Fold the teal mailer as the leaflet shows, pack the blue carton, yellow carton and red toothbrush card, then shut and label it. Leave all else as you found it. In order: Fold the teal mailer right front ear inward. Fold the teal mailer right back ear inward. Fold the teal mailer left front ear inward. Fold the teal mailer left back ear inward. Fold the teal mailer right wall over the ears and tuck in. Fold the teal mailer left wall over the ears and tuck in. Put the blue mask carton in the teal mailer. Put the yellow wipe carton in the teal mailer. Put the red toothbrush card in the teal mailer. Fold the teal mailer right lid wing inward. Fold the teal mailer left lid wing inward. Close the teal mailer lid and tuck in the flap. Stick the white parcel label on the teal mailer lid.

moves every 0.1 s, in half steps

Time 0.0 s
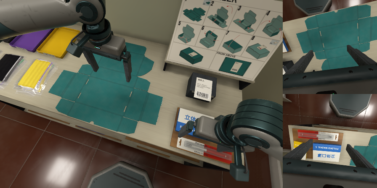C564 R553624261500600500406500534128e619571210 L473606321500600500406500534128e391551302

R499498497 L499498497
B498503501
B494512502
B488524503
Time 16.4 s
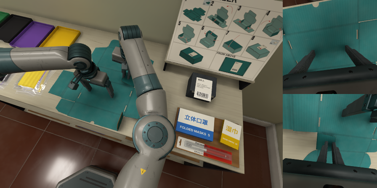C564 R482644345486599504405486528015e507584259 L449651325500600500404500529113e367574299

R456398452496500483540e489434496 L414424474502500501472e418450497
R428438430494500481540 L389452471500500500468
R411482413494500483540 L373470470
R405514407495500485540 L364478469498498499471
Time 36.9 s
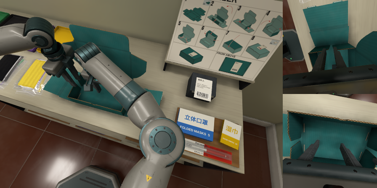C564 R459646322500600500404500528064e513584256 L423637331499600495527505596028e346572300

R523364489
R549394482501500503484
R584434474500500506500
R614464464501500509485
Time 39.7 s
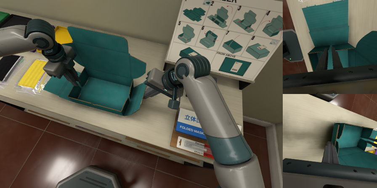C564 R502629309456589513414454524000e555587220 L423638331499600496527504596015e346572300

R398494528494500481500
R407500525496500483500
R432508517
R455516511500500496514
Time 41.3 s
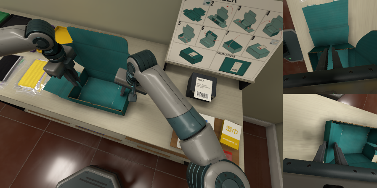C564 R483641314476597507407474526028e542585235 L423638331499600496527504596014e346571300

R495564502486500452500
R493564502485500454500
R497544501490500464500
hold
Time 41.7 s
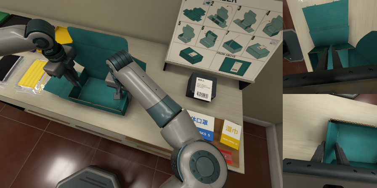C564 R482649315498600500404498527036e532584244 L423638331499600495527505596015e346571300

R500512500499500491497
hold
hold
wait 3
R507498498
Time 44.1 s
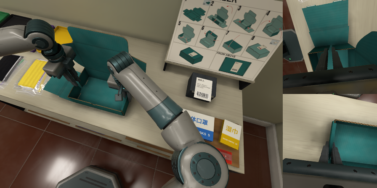C564 R485650314500600501404500527009e533584243 L423638331499600496527504596015e346571300

hold
hold
hold
R500530500 L496484499497498501500
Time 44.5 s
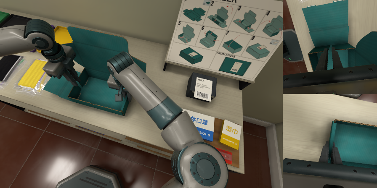C564 R485650314500600501404500527009e533584244 L423638331499600496527504596015e346571300

R499524502 L493448502497492501496
R499522502 L478436509497472497500
L459438519498450493496e455466490
L441462527499428491500e433480490
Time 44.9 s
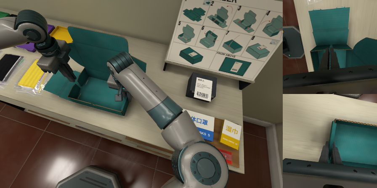C564 R485650314500600501404500527009e533584243 L420631332501600495515505599005e343567299

R499522502 L429482531497416490495e423494490
L422494533493410489500e413504487
L415502532490410486500e406510484
L405510533485408484500
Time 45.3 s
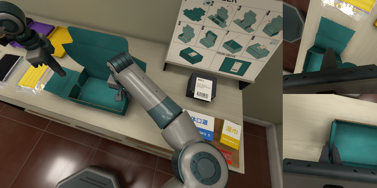C564 R485650314500600501404500527009e533584243 L408629337509599495469508595000e329567297

L393516530479408482500
L384524529474408478500
L383530527471410474500
L395542525469416474500e389554461
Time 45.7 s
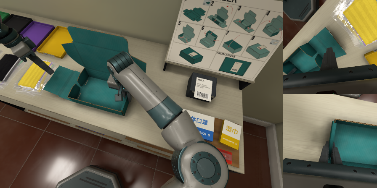C564 R485650314500600501404500527009e533584243 L391632341524597491430524567000e311572292

L414556519469424474500e405554462
L446576512469438474500e428560469
L478588502473452475500
L513574494480468480500
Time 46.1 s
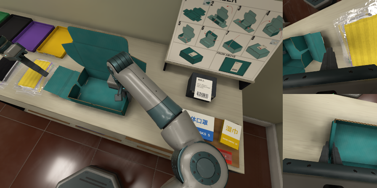C564 R485650314500600501404500527009e533584243 L381640344540591488416542536000e297581287

L536542488
L541502488
L538468489499498497500
L536440490
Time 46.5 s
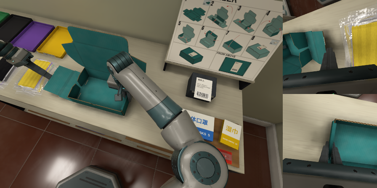C564 R485650314500600501404500527009e533584243 L385646342548587487416550524000e297585287

L543422488e521464508
L559418484e530458511
L574426479e542458518
L589442473500500504500e554462522
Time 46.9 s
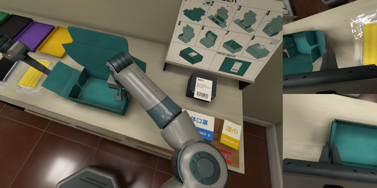C564 R485650314501600501404500527009e533584243 L393634340548587487417550524000e301579289

L600458471502500507500e567464527
L606476469503500514500e582462531
L607488470504500518500e593462531
L603496470506500519500e596468529
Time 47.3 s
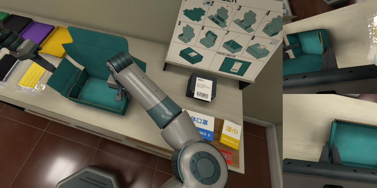C564 R485650314501600501404500527009e533584243 L409628335543590488414544524000e312572293

L593500475505500515500e587474524
L567510480e562486517
L543518488502500505514
L526524493500500500500
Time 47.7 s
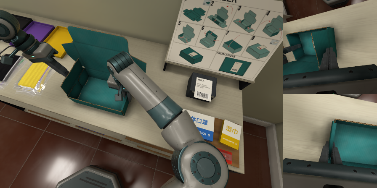C564 R485650314500600501404500527009e533584243 L420629332536593490411538525013e323569296

L521528495500500496513
L517532494
L517534496498500493510
L515534495
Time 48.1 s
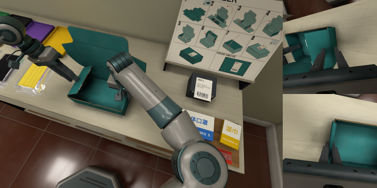C564 R485650314500600501404500527009e533584243 L423634331538592490411539525036e324572296

L515530495
L515530495501500503500
L515532495501500509500
L510534497504500518500
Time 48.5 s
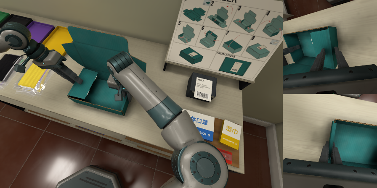C564 R485650314500600501404500527009e533584243 L425637331539592490412540525036e325574297

L504536500507500528492
L502546501509500538500
L503554499511500545504e593470509
L507560498514500548500
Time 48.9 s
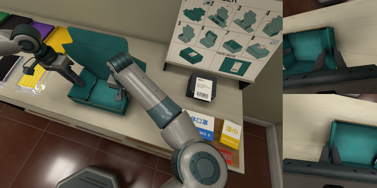C564 R485650314501600501404500527009e533584243 L425641331525597493407526526029e334570299

L509564499515500546500
L502546501511500534500
L502528501507500522497
L501514498503500510500
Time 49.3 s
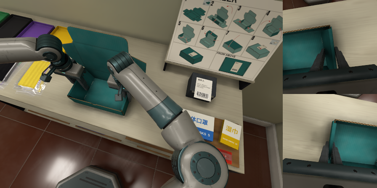C564 R485650314500600501404500527009e533584243 L426649331501600500404501527035e348567299

hold
L503506499
hold
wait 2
L495500502
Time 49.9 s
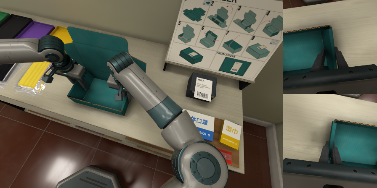C564 R485650314500600501404500527009e533584243 L426650331500600501404500527034e349567299

L488496504498500499490
L483492504498500499490
L483492504500500500490
L486494503500500500490
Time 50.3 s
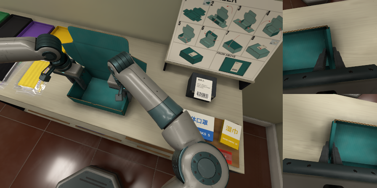C564 R485650314500600501404500527009e533584243 L425649331501600500404501527024e346567299

L489498502501500503490
L493500502501500503490
L496500500501500503491
L497500501501500503493
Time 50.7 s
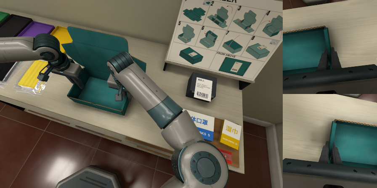C564 R485650314500600501404500527009e533584243 L423649332501600500404501527009e345567299

L500498500499500502495
L503498499499500502495
L503500499
L503506499
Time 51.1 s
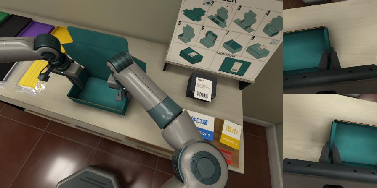C564 R485650314500600501404500527009e533584243 L423649332500600500404500527009e346567299

L503514499
L503520499
L503528499
L503536499
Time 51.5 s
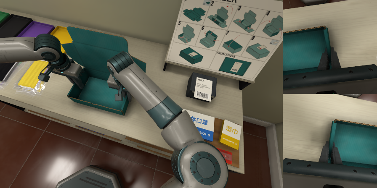C564 R485650314500600501404500527009e533584243 L423649332500600501404499527009e346567299

L503542499
L503544499
hold
hold
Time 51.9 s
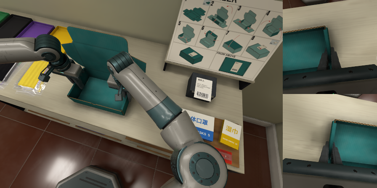C564 R485650314500600501404500527009e532584244 L423649332500600501404499527009e346568299

hold
R498512499 L501522498
R498504499 L500506500e498500499
R498502499 L500502500e501494498
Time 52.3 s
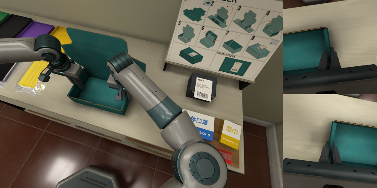C564 R485650314500600501404500527009e533584244 L423650332500600501404499527009e346568299

R498502499497500501536 L502502501498500499536e503496499
L501502498e504502501
R499498497
hold
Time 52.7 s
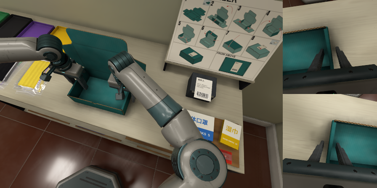C564 R485651315500600500404500527045e533584244 L423650332500600500404500527045e346567299

R500488496 L498488495
R500454496 L499454497
R500412496500500500503e494450498 L500412500
R498378493500498500500 L496378499500502500500
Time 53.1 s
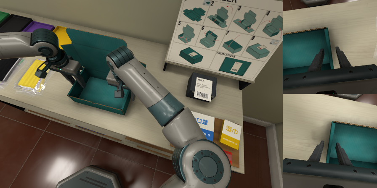C564 R485643314500600500404500527045e533581243 L423642332500600500404500527045e345564298

R502368490500494500528 L488366498500508500497e496438482
R512394485500480500500 L466386500500524500500
R524428481500466500540 L440414505500542500500
R540462474500450500530 L417438510500556500500
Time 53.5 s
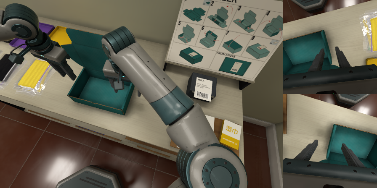C564 R488627312500600500401500516102e533572242 L417625332500600500408500540042e342556296

R552482470500440500529 L408454511500562500500
R565494462500434500500 L430468506500548500500
R581500460500432500505
R598502455501434498500e557512444 L484492498499512502497
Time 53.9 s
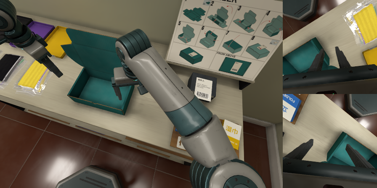C564 R496626308500600500401500485125e540573235 L407620334501600500420500561042e331555294

R611504454500436500500e559512439 L496496499499504502497
R621504449500436500500e563512429
R628504448500438500500
R633504447501438498500
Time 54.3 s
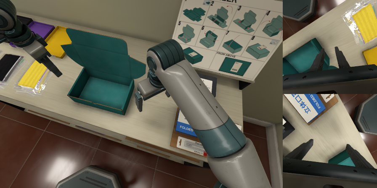C564 R515627301499600500412500452125e550574224 L407620334500600500422500562039e331555294

R635504448501438498500
R635506448499436497500
R635506448498436499500e540510432
R633506447498438499500 Le504498500
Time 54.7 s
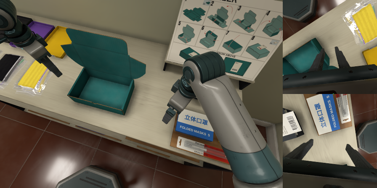C564 R539628292500600500437500422125e558577212 L407620334500600500421500562039e331555294

R632506449500438500500
R623512452501442498500
R608528457501450498500
R578560467501464498500
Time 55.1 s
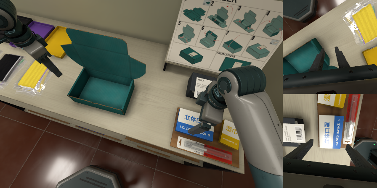C564 R558631285499600500463500407125e564579202 L407620334500600500421500562039e331555294

R551586478501476498500
R526574488
hold
hold
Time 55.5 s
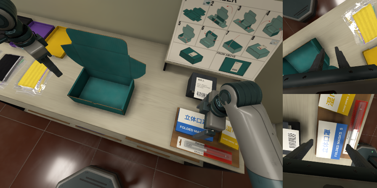C564 R563641283500600500470500404125e566584198 L407620334500600500421500562039e331555294

hold
hold
R498500499
hold
hold
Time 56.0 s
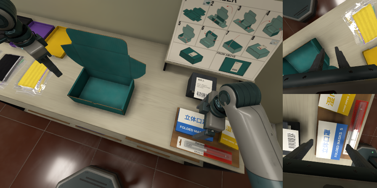C564 R563642283500600500471500404125e566585198 L407620334500600500421500562039e331555294

R496496499 L496498499
R495494496 L494496498
hold
L495496496
hold
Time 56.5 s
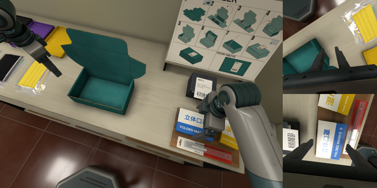C564 R562642283500600500471500404125e566584198 L407620334500600500421500562039e331555294

R498498499
hold
hold
R497510497
R497524497
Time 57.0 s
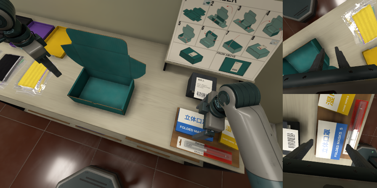C564 R562642283500600500471500404125e566585198 L407620333500600500421500562039e331554294

R498538495
R497546497
R497542497
R496532499
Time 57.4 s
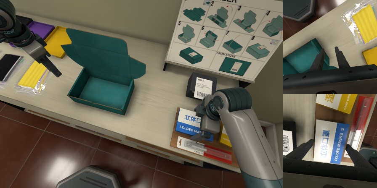C564 R562649283500600500471500404125e566588197 L407620333500600500421500562039e331554294

hold
R498508499
hold
hold
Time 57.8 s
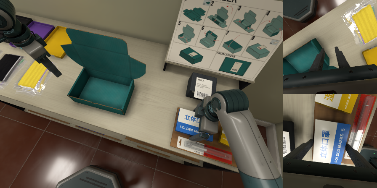C564 R562651283500600500470500404125e566589197 L407620333500600500421500562039e331554294

hold
R496496499500500500497
hold
R496496499500500500497
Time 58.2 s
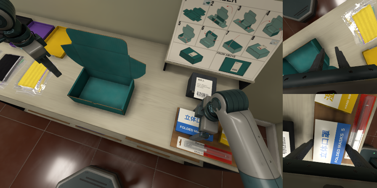C564 R562651283500600500470500404122e566589197 L407620333500600500421500562039e331554294

hold
R498498499500500500497
hold
R499498497500500500497
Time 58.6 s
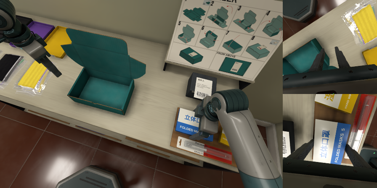C564 R562651283500600500470500404116e566589197 L407620333500600500421500562039e331554294

hold
R499496497500500500497
hold
R498496499500500500497
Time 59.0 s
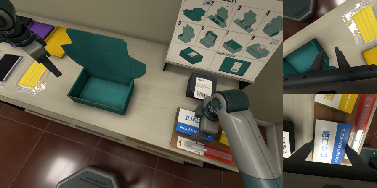C564 R562651282500600500471500404110e566589197 L407620333500600500421500562039e331554294

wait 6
R497496497
hold
hold
R498496499
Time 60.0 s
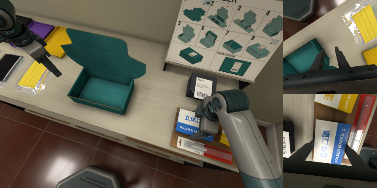C564 R562651282500600500470500404109e566589197 L407620333500600500421500562039e331554294

R498496499
hold
R498490499e497506509
R498462499
R496428499
R494402500
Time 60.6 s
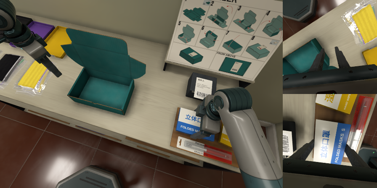C564 R562649283500600500471500404109e566588198 L407620333500600500421500562039e331555293

R484398503
R460412511
R432430522
R400452533e474472552
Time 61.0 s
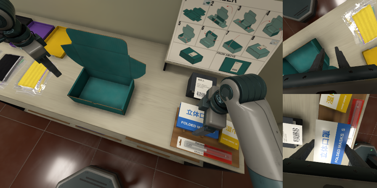C564 R557633284500600500470500404109e565583201 L407620333500600500421500562039e331555293

R378468540500498500500
R364480545
R358486548500498500500
R357488547
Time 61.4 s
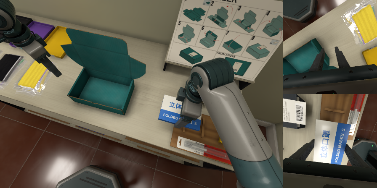C564 R538629291500600500471500404109e560580210 L407620333500600500421500562039e331555293

R357488547500498500500
R357488547e439486588
R356490549e436488587
R356492549e429486589
